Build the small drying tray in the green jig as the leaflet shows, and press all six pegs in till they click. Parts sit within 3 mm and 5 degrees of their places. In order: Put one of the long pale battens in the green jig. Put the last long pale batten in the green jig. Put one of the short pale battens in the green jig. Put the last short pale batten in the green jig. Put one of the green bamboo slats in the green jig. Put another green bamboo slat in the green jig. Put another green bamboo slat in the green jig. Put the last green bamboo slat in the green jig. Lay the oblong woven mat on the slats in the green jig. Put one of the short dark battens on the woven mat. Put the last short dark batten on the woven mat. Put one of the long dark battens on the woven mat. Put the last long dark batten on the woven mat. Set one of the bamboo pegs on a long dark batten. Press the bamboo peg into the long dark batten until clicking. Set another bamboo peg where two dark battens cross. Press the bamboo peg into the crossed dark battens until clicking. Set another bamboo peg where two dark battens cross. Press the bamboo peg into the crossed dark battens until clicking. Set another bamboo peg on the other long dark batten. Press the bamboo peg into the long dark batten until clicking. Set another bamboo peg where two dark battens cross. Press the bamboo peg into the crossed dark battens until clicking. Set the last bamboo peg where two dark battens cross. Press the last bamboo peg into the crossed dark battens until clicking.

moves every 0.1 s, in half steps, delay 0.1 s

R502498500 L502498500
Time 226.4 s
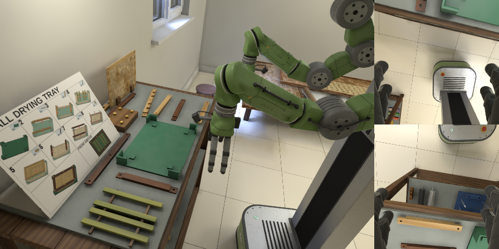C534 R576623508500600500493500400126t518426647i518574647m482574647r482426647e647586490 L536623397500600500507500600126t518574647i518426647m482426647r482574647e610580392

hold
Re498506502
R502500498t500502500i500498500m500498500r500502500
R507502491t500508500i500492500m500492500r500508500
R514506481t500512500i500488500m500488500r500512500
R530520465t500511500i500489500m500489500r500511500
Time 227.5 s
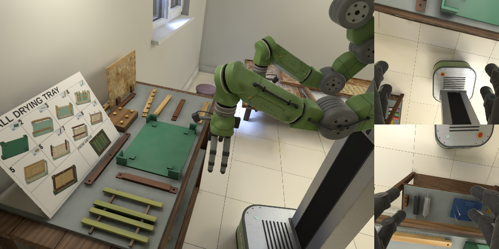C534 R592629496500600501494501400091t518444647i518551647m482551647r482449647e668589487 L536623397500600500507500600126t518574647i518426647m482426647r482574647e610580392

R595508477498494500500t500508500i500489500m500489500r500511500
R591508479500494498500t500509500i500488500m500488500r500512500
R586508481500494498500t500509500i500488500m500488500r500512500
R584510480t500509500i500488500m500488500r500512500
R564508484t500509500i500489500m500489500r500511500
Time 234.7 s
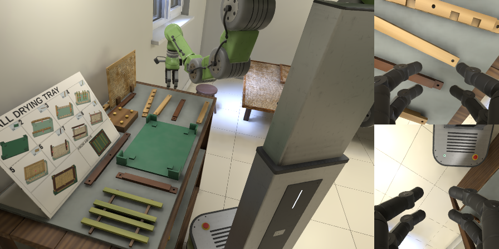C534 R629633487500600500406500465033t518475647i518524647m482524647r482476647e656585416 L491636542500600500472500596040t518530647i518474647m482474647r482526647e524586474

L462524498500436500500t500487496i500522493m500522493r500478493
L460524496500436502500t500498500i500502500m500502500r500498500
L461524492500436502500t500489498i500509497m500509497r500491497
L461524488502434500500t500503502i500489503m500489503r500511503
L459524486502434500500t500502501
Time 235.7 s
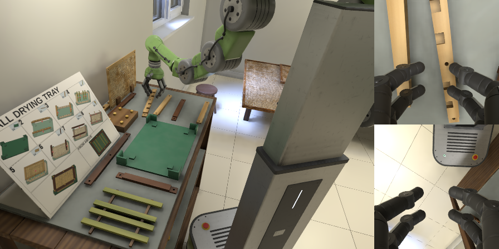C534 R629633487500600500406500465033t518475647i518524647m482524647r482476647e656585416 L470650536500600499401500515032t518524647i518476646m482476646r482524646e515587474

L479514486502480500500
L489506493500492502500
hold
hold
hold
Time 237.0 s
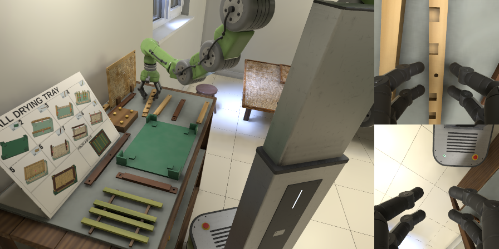C534 R629633487500600500406500465033t518475647i518524647m482524647r482476647e656585416 L467652535500600500400500506033t518524647i518476646m482476646r482524646e514588473

L504514502
L502526500t500497500i500502500m500502500r500498500
L502526498t500495500i500505500m500505500r500496500
L500518500t500495500
L502508500t500495500i500505500m500505500r500496500
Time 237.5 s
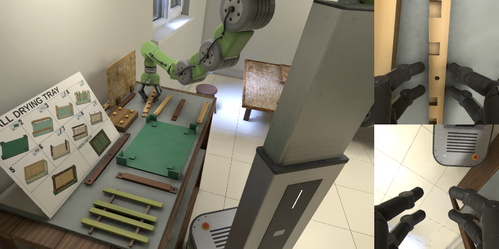C534 R629633487500600500406500465033t518475647i518524647m482524647r482476647e656585416 L467657535500600500400500506027t518521647i518478646m482478646r482522646e513588474

L502502498t500495500i500505500m500505500r500496500
Lt500499500r500496500
Lt500498500i500501500m500501500r500499500
Lt500487495i500518493m500518493r500483493
L500498498t500475488i500533483m500532483r500468483
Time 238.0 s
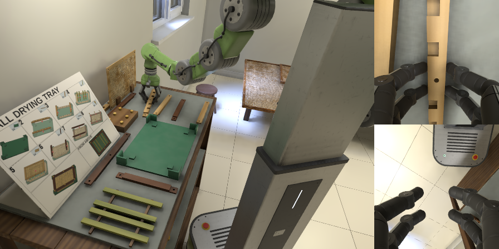C534 R629633487500600500406500465033t518475647i518524647m482524647r482476647e656585416 L467657535500600500400500506019t518517647i518482646m482482646r482517646e514588474

L500492498t500472485i500538478m500538478r500463479
L500484498t500475487i500535481m500534481r500466482
L501472494t500476488i500534481m500533482r500468483
L501462486t500477488
L501460468500502498500
L499460450i500534482r500469484
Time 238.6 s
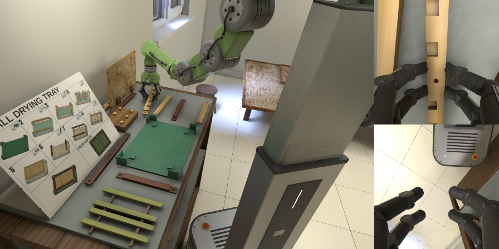C534 R629633487500600500406500465033t518475647i518524647m482524647r482476647e656585416 L467652534500600501400500506017t518516646i518482646m482483646r482516645e515589471

L499462434500502500500
L498462421500502500500t500476488i500534481r500468483
L498462403498506500500
L497464387498508500500
L498470377498508500500
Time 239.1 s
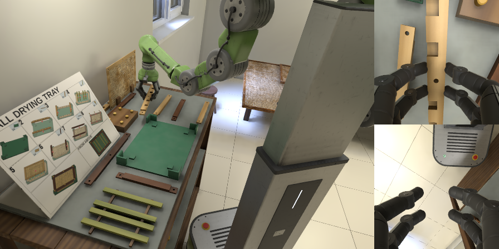C534 R629633487500600500406500465033t518475647i518524647m482524647r482476647e656585416 L467642514500600501400500510017t518516646i518482646m482483646r482516645e520594457

L501476373498508500500
L501490367498510500500
L499504365498512498500
L499520365498512498500
L497528369498512500500
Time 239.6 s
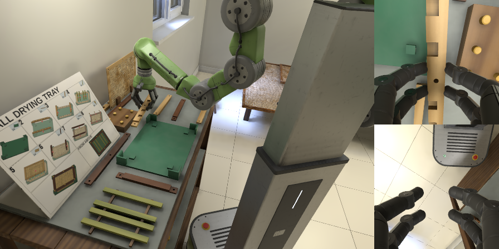C534 R629633487500600500406500465033t518475647i518524647m482524647r482476647e656585416 L467639481500600502402500518017t518516646i518482646m482483646r482516645e531597440

L496532377496510500500
L496532395498508500500
L497526425
L499520454498502500500
L500510478
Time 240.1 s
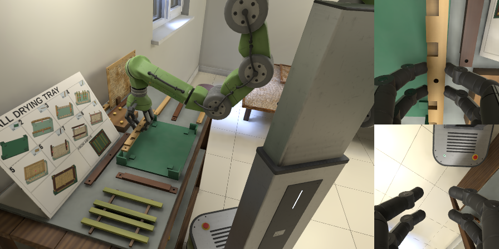C534 R629633487500600500406500465033t518475647i518524647m482524647r482476647e656585416 L466646455500600502403500525017t518516646i518482646m482483646r482516645e539598434

hold
hold
L500498500
L500498500498502502500
L500500500
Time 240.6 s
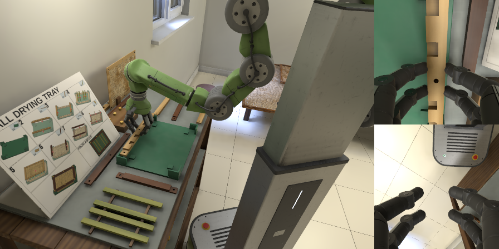C534 R629633487500600500406500465033t518475647i518524647m482524647r482476647e656585416 L466647453501600501403500525017t518516646i518482646m482483646r482516645e539598434

L500504502498504502500
L500508502
L500514502
L500518500
L500518500
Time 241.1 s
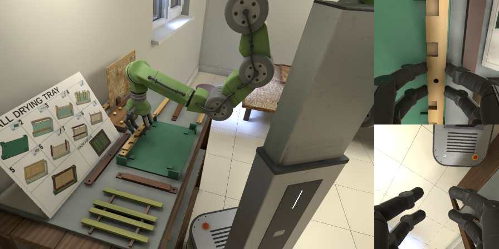C534 R629633487500600500406500465033t518475647i518524647m482524647r482476647e656585416 L466649453500600499404500527017t518516646i518482646m482483646r482516645e539599434

L500520500
L500522500
L498522500i500535481m500534481
L498518500t500479490i500532484m500531484r500471485
L498510500t500483492i500526488m500526488r500476489
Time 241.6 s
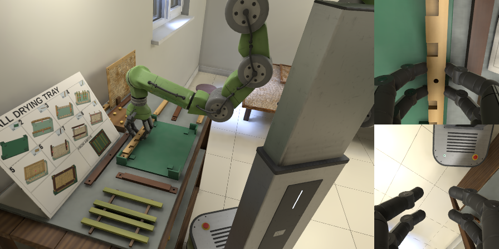C534 R629633487500600500406500465033t518475647i518524647m482524647r482476647e656585416 L466655453500600499404500527017t519516646i518482646m482483646r482516645e540600434

L500504500502500500500t500486494i500522491m500521491r500481492
L500502500t500488496i500519493m500518493r500484494
Lt500489496i500517493m500516494r500486495
Lt500490496i500516494m500515494r500487495
Lt500491497i500514495m500513495r500488496
Lt500494498i500510497m500509497r500492498
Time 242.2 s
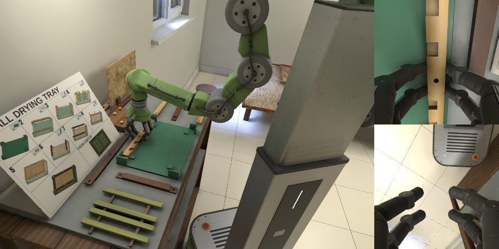C534 R629633487500600500406500465033t518475647i518524647m482524647r482476647e656585416 L466656453500600500404500527020t519517647i518481647m482481646r482518646e540601434

Lt500498499i500504499m500503499r500497499
L498498500t500501500i500499500m500499500r500501500
Lt500501500
Lt500502500i500499500m500499500r500502500
L500496500t500502500i500499500m500499500r500502500
L500492500t500506500i500495500m500495500r500506500
L500480500t500506500i500494500m500494500
L502466502
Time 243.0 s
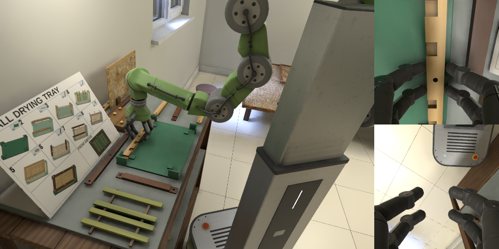C534 R629633487500600500406500465033t518475647i518524647m482524647r482476647e656585416 L466654453500600500404500527029t519522647i518477647m482478646r482522646e540600434

L497448506i500499500m500498500
L490438515t500499500
L470448539t500495499i500507498m500507498r500494499
L453466568500502500500t500499500i500502500m500502500r500499500
L448478597t500496499i500507499m500506499r500494499
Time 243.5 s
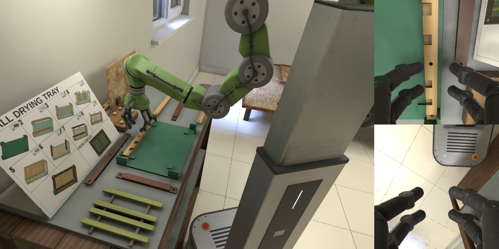C534 R629633487500600500406500465033t518475647i518524647m482524647r482476647e656585416 L462642458499600500404499527030t519522646i518477646m482477646r482522646e531596437

L451480612500502502500t500502501i500499501m500499501r500502501
L449476605501500506500
L443476589503498508500
L427486567505498509500t500501500
L411502547503498506500
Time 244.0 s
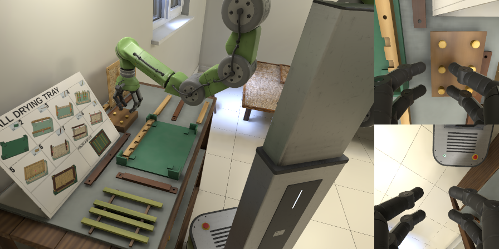C534 R629633487500600500406500465033t518475647i518524647m482524647r482476647e656585416 L446637484496600500404496528031t519524647i518477647m482477646r482523647e513591449

L402516534504498504500
L402524530504498504500
L411530523503498506500
L424532518
L440536512
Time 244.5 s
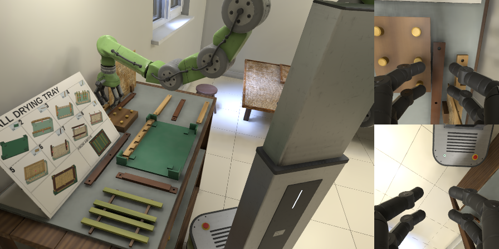C534 R629633487500600500406500465033t518475647i518524647m482524647r482476647e656585416 L422642492494600501404494526031t519524647i518477647m482477647r482523647e494582458

L453536507
L470536503502500504500
L484532500
L496522498
hold
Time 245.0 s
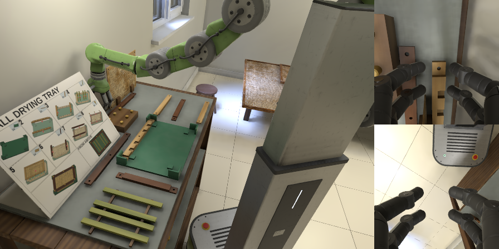C534 R629633487500600500406500465033t518475647i518524647m482524647r482476647e656585416 L413651494492600501404492526031t519524647i518477647m482477647r482523647e487577460

L502498498502498502500
hold
hold
L496498498
L494502499
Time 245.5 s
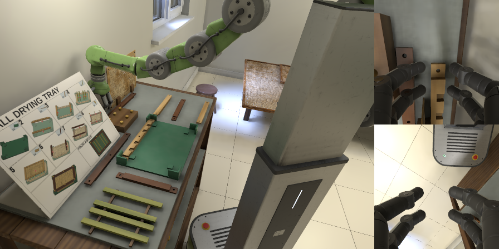C534 R629633487500600500406500465033t518475647i518524647m482524647r482476647e656585416 L413652494491600502404491525031t519524647i518477647m482477647r482523647e487577460

L494514499
L500526498t500497500i500503500m500503500r500497500
L502526498t500495500i500505500m500505500r500495500
L502518498t500495500i500505500r500495500
L502508498i500502500m500502500r500498500
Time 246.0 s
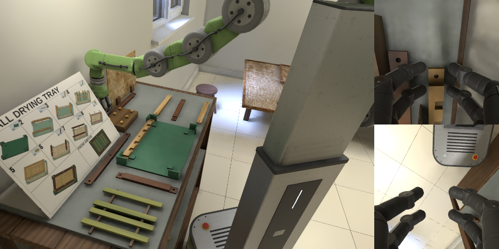C534 R629633487500600500406500465033t518475647i518524647m482524647r482476647e656585416 L412657494491600502404491525025t519520647i518480647m482480647r482520647e485575461

Lt500492497i500512496m500511496r500488496
Lt500484493i500523490m500523490r500477490
Lt500481491i500529486m500529486r500470486
L501496494t500488495i500518491m500526488r500474488
L497496486496500502500t500509505i500487506m500501501r500499501
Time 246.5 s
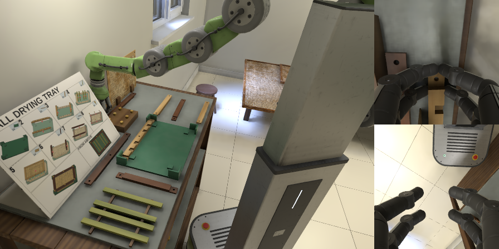C534 R629633487500600500406500465033t518475647i518524647m482524647r482476647e656585416 L412658494491600502404491525000t519508642i518497641m482483646r482517646e485575461

L493496469490500503500t500509504i500486506
L490494455485500505500m500501501
L489496447481500504500t500504501
L487498444479500506500t500501500m500503500
L487498444479498506500r500496499
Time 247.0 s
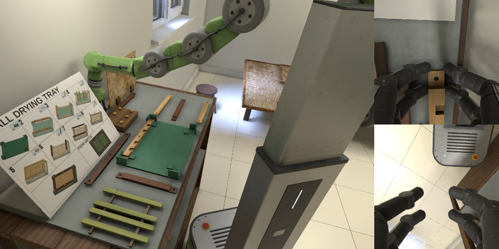C534 R629633487500600500406500465033t518475647i518524647m482524647r482476647e656585416 L409657484489599491404491526017t519517646i518484646m482482647r482519648e484575459

L489498447481498506500m500503500r500495499
L492498459485500505500
L497500474t500503500i500497500m500500499r500498498
L499500488496500502500t500506500i500494500m500495499r500501498
L502498496i500494500m500494499r500502498
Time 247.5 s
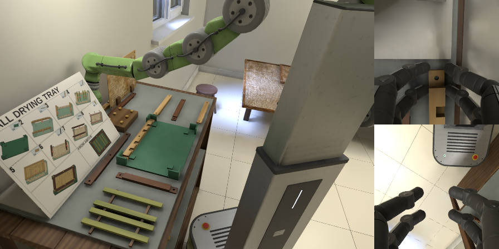C534 R629633487500600500406500465033t518475647i518524647m482524647r482476647e656585416 L406656474486597480404491527020t519518646i518482647m482482647r482520647e484576458

Lm500494500r500502498
Lm500495500r500503500
L502494500m500496501
L504488500t500501500r500502501
L506476501m500499501
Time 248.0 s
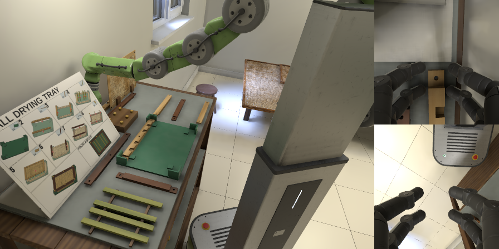C534 R629633487500600500406500465033t518475647i518524647m482524647r482476647e656585416 L406656474485597479404491527030t519523646i518477647m482476646r482523646e485576458

L512470505504500498500m500501500
L517476530513500495500
L522488557521500494500
L524496579529500493500
L526500585533500491500
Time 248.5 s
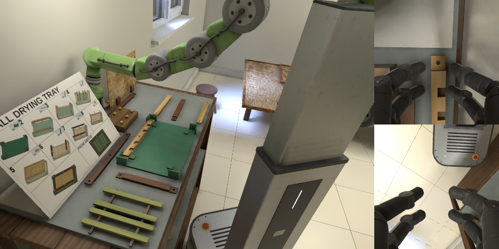C534 R629633487500600500406500465033t518475647i518524647m482524647r482476647e656585416 L410651482488599489404491526030t519523646i518477647m482476647r482523646e487578459

L521500566527500493500
L514498540517500496500
L509496515
L504496502
L502498498502500500500
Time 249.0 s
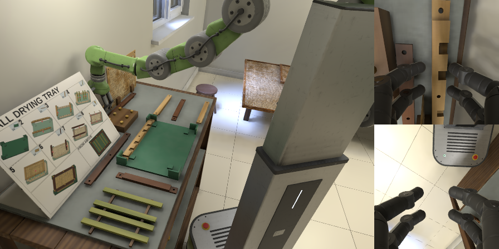C534 R629633487500600500406500465033t518475647i518524647m482524647r482476647e656585416 L413651495492600505403491524030t519523646i518477647m482476647r482523646e488578460

hold
hold
L498498500
L494500501
L492504501
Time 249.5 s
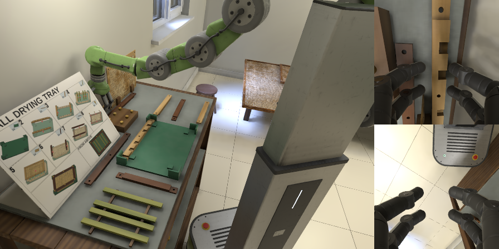C534 R629633487500600500406500465033t518475647i518524647m482524647r482476647e656585416 L413652495492600506403491524030t519523646i518477647m482476647r482523646e487577460

L496512502
L500520500
L502524500500498500500t500498500i500503500m500503500r500498500
L502520498t500496500i500505500m500505500r500496500
L502512498i500505500m500505500
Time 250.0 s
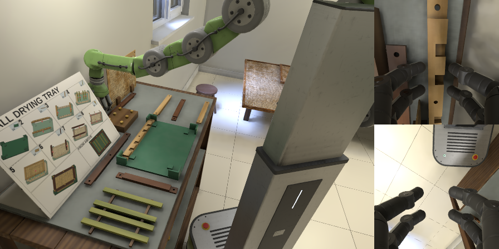C534 R629633487500600500406500465033t518475647i518524647m482524647r482476647e656585416 L412656496492600505403491523029t519523646i518478647m482477647r482523646e484574461

Lt500496500i500505500m500505500r500496500
Lt500496500i500505500m500505500r500496500
Lt500499500r500496500
Lt500495498i500510496m500510496r500491497
Lt500482492i500528487m500527487r500474488
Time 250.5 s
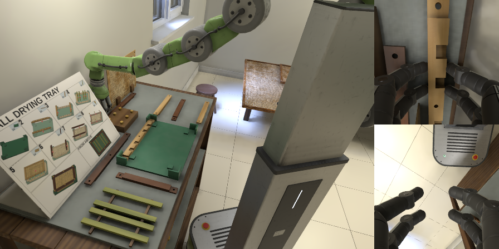C534 R629633487500600500406500465033t518475647i518524647m482524647r482476647e656585416 L412657496492600505403491523022t519519647i518481647m482482647r482519647e484574461

L502498500t500471485i500541475m500540475r500460476
L502484500t500470483i500541473m500541473r500458473
L502466498t500470483i500541473m500542473r500458473
L502438498m500541473
L502414498502498500500i500542472m500542472r500458473
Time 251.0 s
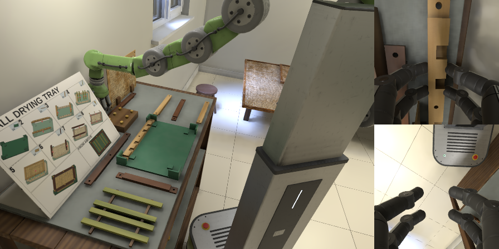C534 R629633487500600500406500465033t518475647i518524647m482524647r482476647e656585416 L412653496492600505403491523017t519517645i518484646m482484646r482517645e486576460

L502398498502496504500t500470483i500543471m500543471r500458472
L502392498501496506500
L504388500501498508500
L504384502503500510500
L504384502503500512500
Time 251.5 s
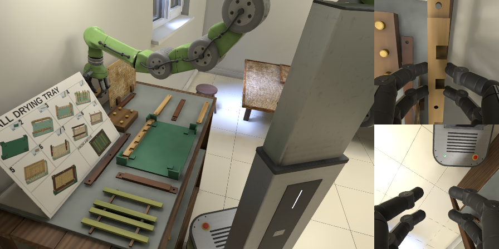C534 R629633487500600500406500465033t518475647i518524647m482524647r482476647e656585416 L412627496486599507403485521017t519517645i518484646m482484646r482517645e490576459

L506386505505500515500
L511392507505500515500
L517404510503500514500
L531424509501502510500e515496508
L548444507501502506500
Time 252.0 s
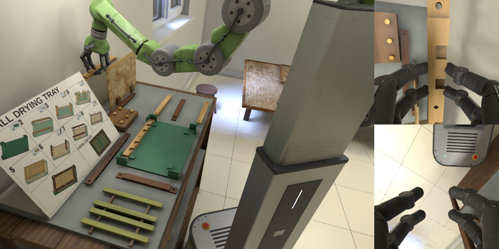C534 R629633487500600500406500465033t518475647i518524647m482524647r482476647e656585416 L414600498474596510406472520017t519517645i518484646m482484646r482517645e493573460

L568470501502504502500
L583488494
L575502491500502498500
L557510490500502496500
L545530476501500490500
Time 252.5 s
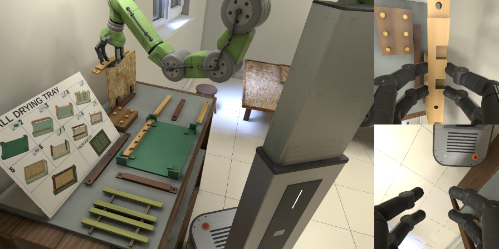C534 R629633487500600500406500465033t518475647i518524647m482524647r482476647e656585416 L430596498472595512407470522017t519517645i518484646m482484646r482517645e504579457

L542550460504500482500
L547570432506500480500
L551580409506500482500
L553584391506500484500
L552580385503502486500
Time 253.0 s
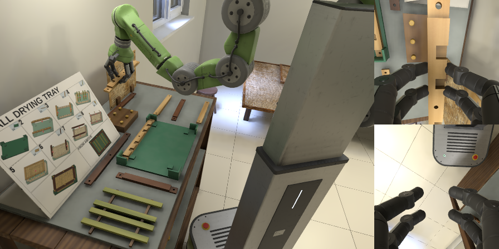C534 R629633487500600500406500465033t518475647i518524647m482524647r482476647e656585416 L443612482485598516404481521017t519517645i518484646m482484646r482517645e516589444

L554578381501502488500
L556576381499500490500
L564572384497500494500
L569568388
L581560398494502499500
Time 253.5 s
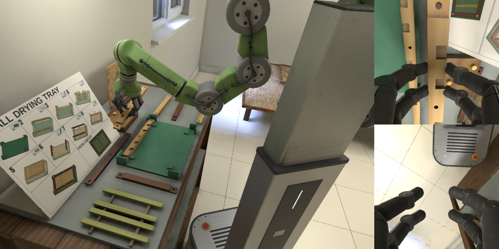C534 R629633487500600500406500465033t518475647i518524647m482524647r482476647e656585416 L458631452493598517403489522017t519517645i518484646m482484646r482517645e537597433

L589550410492502499500
L600540428492502499500
L606530442492500501500
L617520455490500501500
L624514466490502499500
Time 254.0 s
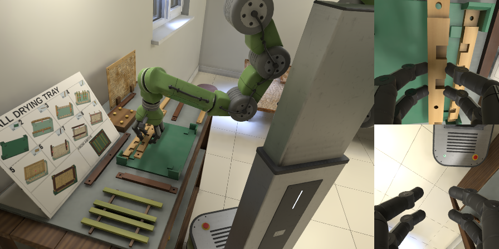C534 R629633487500600500406500465033t518475647i518524647m482524647r482476647e656585416 L483642432492599512403489523017t519517645i518484646m482484646r482517645e566596436

Re500498500 L623512480490502499500e619468536
L612512489492502499500
L579514496
Re502500500 L546514499496500498500e545490517
L518510500
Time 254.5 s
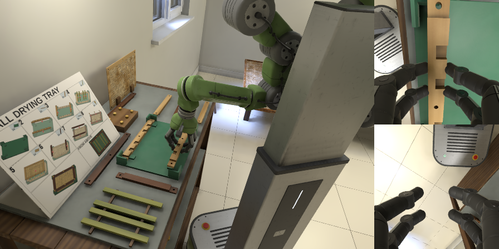C534 R630633487500600500406500465033t518475647i518524647m482524647r482476647e656585416 L510646428492599507404490525017t519517645i518484646m482484646r482517645e589589445

hold
L498502500
hold
hold
hold
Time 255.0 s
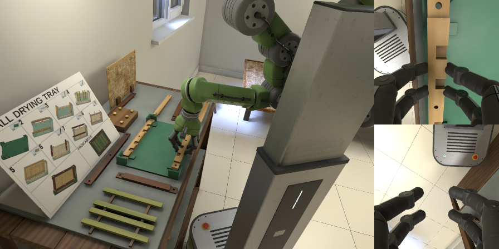C534 R629633487500600500406500465033t518475647i518524647m482524647r482476647e656585416 L511647428493600506404492525017t519517645i518484646m482484646r482517645e590589445

L500500502
L498502502
L498502502
hold
hold
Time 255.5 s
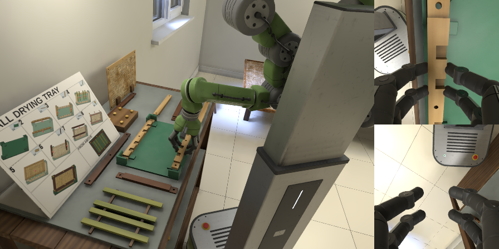C534 R629633487500600500406500465033t518475647i518524647m482524647r482476647e656585416 L511647429493600506404492525017t519517645i518484646m482484646r482517645e590589444

L498500502500500498500
L498504502498502496500
L498510502498502496500
L498514500
L500518500
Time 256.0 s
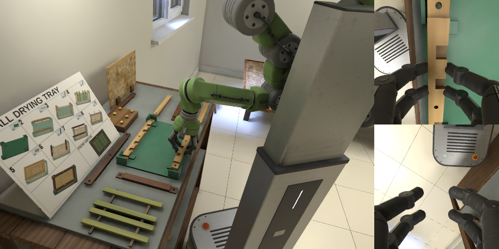C534 R629633487500600500406500465033t518475647i518524647m482524647r482476647e656585416 L511648429495600505404494526017t519517645i518484646m482484646r482517645e589590442

L500520500
L500522500
L500522500
L500520500
L500518500t500472485i500541474m500540474r500460475
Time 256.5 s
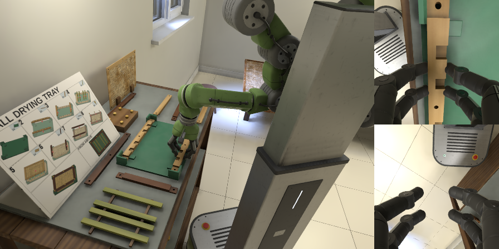C534 R629633487500600500406500465033t518475647i518524647m482524647r482476647e656585416 L511654429495600505404494526017t519516645i518484646m482484646r482517645e589591442

L500512500t500476488i500536479m500536479r500465480
Lt500479491i500532483m500532483r500468484
L500502500t500481492i500530485m500529485r500471486
Lt500482492i500528486m500528486r500473487
Lt500483493i500526488m500526488r500474488
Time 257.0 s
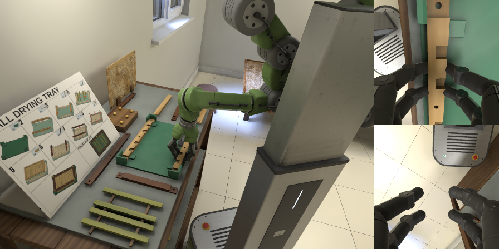C534 R629633487500600500406500465033t518475647i518524647m482524647r482476647e656585416 L511656429495600505404494526018t519517645i518483646m482484646r482517646e589591442

L500502500500500498500t500484494i500524489m500524489r500476489
Lt500485494m500523490
Li500523490m500522490r500477490
Lt500489496i500517493m500517493r500483493
Lt500496499i500506498m500506498r500494498
L500500502500500500500t500501500i500499500m500499500r500501500
Lt500501500i500499500m500499500
L500500500t500502500i500499500m500499500r500501500
